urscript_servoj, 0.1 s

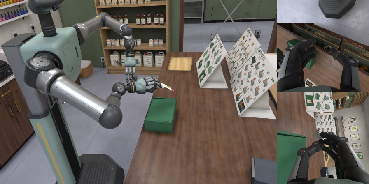R joints 63 22 -115 115 72 -55 41, 570 57 198, 91 38 -15, 20 -9 98, 0, tips 0 -4 143, 23 2 145, 0 8 146, -23 0 145. L joints 103 72 -109 129 -61 13 60, 399 216 155, -1 -43 -90, -2 90 -43, 40, tips 0 30 145, 23 -28 147, 0 -28 147, -23 -28 147. Torso joints 740. Base. Camera 545 -1011 819, -7 85 -53, 100 4 -8
servoj([1.1004, 0.3921, -2.0058, 2.0003, 1.2495, -0.9598, 0.7231]) # right
rq_move(255) # right
set_thumb([0.000, -0.004, 0.143]) # right
set_index([0.023, 0.002, 0.145]) # right
set_middle([0.000, 0.008, 0.146]) # right
set_ring([-0.023, 0.000, 0.145]) # right
servoj([1.8024, 1.2548, -1.9042, 2.2601, -1.0616, 0.2267, 1.0504]) # left
rq_move(174) # left
set_thumb([0.000, 0.030, 0.145]) # left
set_index([0.023, -0.028, 0.147]) # left
set_middle([0.000, -0.028, 0.147]) # left
set_ring([-0.023, -0.028, 0.147]) # left
set_torso([0.740])
set_base([0.000, 0.000, 0.0000])

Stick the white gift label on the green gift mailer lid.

servoj([1.1013, 0.3921, -2.0049, 1.9975, 1.2446, -0.9605, 0.7283]) # right
set_thumb([0.000, 0.008, 0.137]) # right
set_index([0.023, -0.001, 0.144]) # right
set_middle([0.000, -0.014, 0.133]) # right
set_ring([-0.023, -0.001, 0.144]) # right
servoj([1.8014, 1.2529, -1.9049, 2.2566, -1.0610, 0.2273, 1.0490]) # left
rq_move(175) # left
set_thumb([0.000, 0.029, 0.145]) # left
set_base([-0.023, 0.004, -0.0995])
